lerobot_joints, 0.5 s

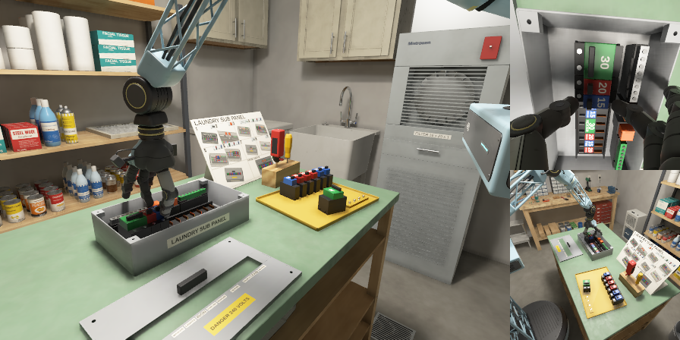R joints -13 58 -2 84 2 36 22, 818 154 105, 4 -1 -100, 98 -19 4, 50, tips 0 -37 175, 30 108 170, 0 36 177, -30 108 169. Torso joints 706. Camera 252 626 424, 47 -82 -31, -86 -50 1
{"j1.pos": -13.4, "j2.pos": 57.6, "j3.pos": -2.4, "j4.pos": 84.2, "j5.pos": 1.9, "j6.pos": 36.3, "j7.pos": 21.8, "grip.pos": 33, "thumb_x.pos": 0.0, "thumb_y.pos": -37.3, "thumb_z.pos": 175.3, "index_x.pos": 30.3, "index_y.pos": 107.9, "index_z.pos": 169.6, "middle_x.pos": 0.0, "middle_y.pos": 36.0, "middle_z.pos": 177.5, "ring_x.pos": -30.3, "ring_y.pos": 107.7, "ring_z.pos": 169.5, "t1.pos": 705.5}

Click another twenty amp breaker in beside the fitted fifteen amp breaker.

{"j1.pos": -2.8, "j2.pos": 53.5, "j3.pos": 4.9, "j4.pos": 91.0, "j5.pos": -7.0, "j6.pos": 35.6, "j7.pos": -4.7, "grip.pos": 34, "thumb_x.pos": 0.0, "thumb_y.pos": -38.7, "thumb_z.pos": 175.6, "index_x.pos": 30.3, "index_y.pos": 123.2, "index_z.pos": 158.1, "middle_x.pos": 0.0, "middle_y.pos": 36.3, "middle_z.pos": 177.7, "ring_x.pos": -30.3, "ring_y.pos": 123.9, "ring_z.pos": 157.3, "t1.pos": 705.5}
